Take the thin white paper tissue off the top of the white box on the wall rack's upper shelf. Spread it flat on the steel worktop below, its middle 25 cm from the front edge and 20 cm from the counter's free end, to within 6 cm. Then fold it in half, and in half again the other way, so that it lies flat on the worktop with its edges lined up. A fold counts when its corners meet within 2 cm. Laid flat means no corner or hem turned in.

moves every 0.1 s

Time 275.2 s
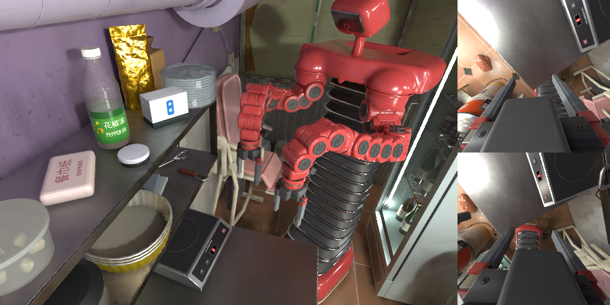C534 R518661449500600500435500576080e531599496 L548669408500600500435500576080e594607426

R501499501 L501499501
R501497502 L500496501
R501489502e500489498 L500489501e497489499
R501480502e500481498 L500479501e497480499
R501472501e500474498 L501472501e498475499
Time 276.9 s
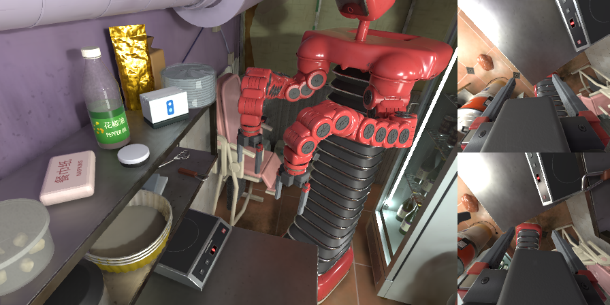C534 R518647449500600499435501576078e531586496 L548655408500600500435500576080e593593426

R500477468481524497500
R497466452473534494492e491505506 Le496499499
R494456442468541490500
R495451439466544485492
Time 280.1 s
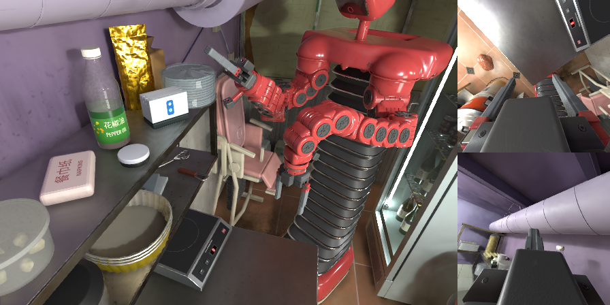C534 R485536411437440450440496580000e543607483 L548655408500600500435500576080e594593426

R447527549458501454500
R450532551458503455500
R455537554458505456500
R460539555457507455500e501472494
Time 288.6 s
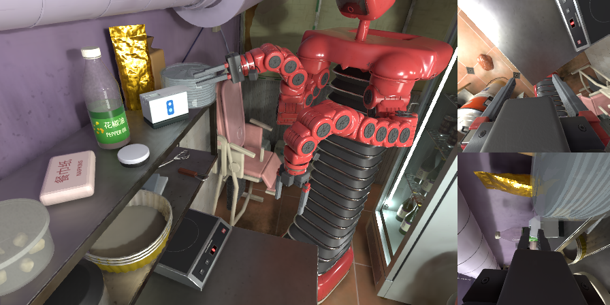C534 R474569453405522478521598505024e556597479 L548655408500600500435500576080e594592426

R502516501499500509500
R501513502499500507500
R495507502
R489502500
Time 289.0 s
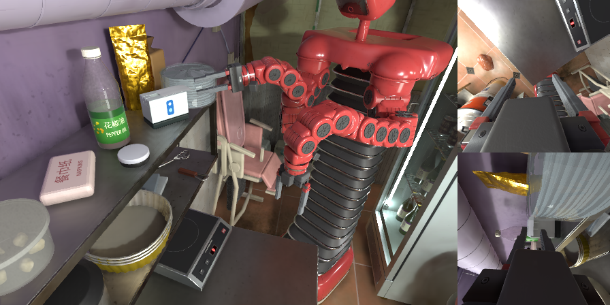C534 R473573453404515478514599504028e560606478 L548655407500600500435500576080e594592426

R481498498
R478497497
R480496497
R485496499
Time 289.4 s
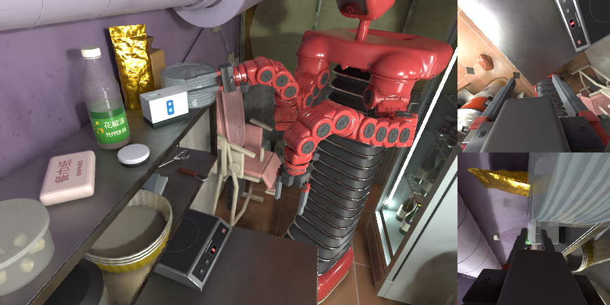C534 R466573452403515479514599504028e553606480 L548655407500600500435500576080e594592426

R491496500
hold
hold
R500499502500500501482
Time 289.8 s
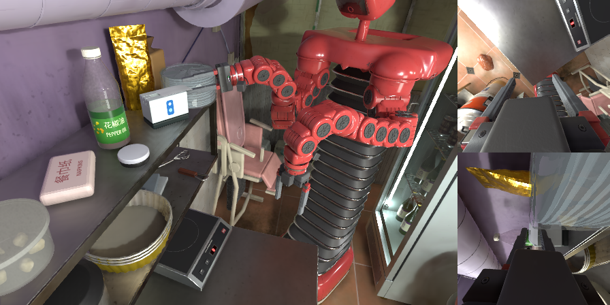C534 R465572451404515478514599504028e551605480 L548655407500600500435500576080e594592426

hold
hold
hold
R501499502499500500490
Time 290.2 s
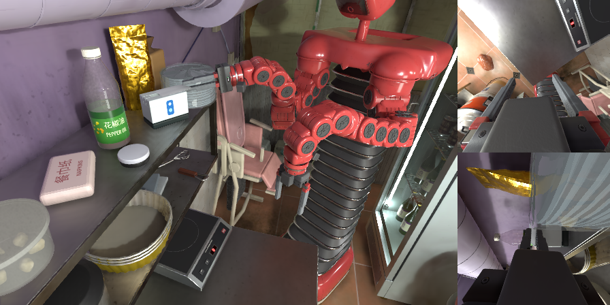C534 R465572451403514478513599504003e551605480 L548655408500600500435500576080e594592426

hold
R501499501
hold
R501498501
R501493502
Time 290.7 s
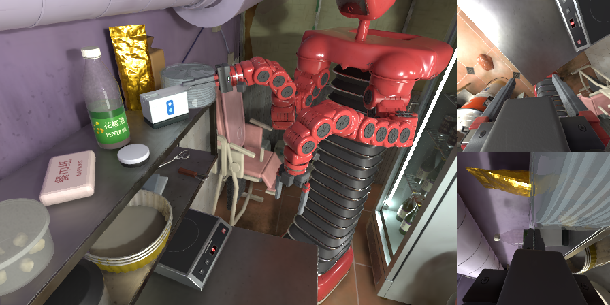C534 R465572451403514478514599503002e551606480 L548655407500600500435500576080e594592426

R502488502
R505482500
R509479497
R512482494
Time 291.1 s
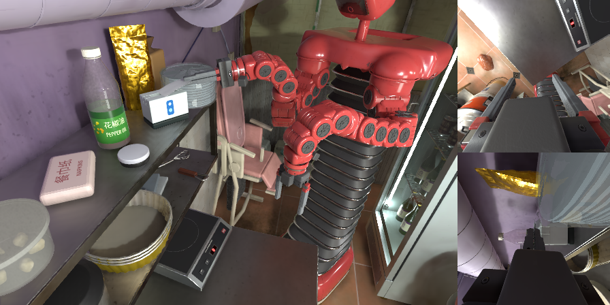C534 R466567450403514478514599503002e551601480 L548655408500600500435500576080e594592426

R513486494
R510492496500500500500
R506495499
hold
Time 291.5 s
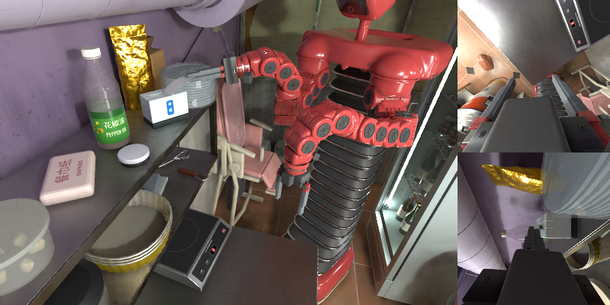C534 R469564449403514478514599503002e553598479 L548655407500600500435500576080e594592426

hold
hold
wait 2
R507498498 L499501498500502502500
R516498493 L496503495500504504497
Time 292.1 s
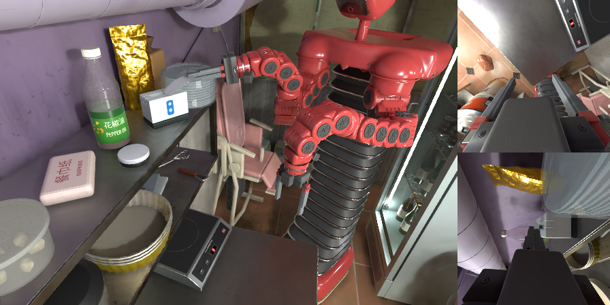C534 R470564448403514478514599503002e553598479 L548655407499600500435499576080e594593426

R531498483500499500500e522498492 L492508488500509508500
R543501474501497499500 L489512482500513511494
R547514467502492496500 L486515478501516514500
R544530463503487493500 L484516476501517515500
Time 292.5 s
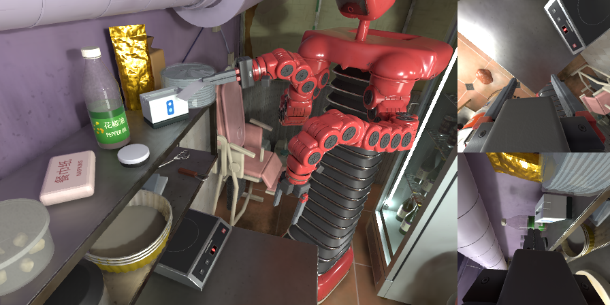C534 R483566439405516474515599505002e562598476 L544659401487599502447491585074e596596422

R535546466504483490500 L484517476501518516500
R528556470504480490500 L484517477500518516495
R523562478504480490500 L487517480500518517500
R522567483504481491500 L490517484500518516500
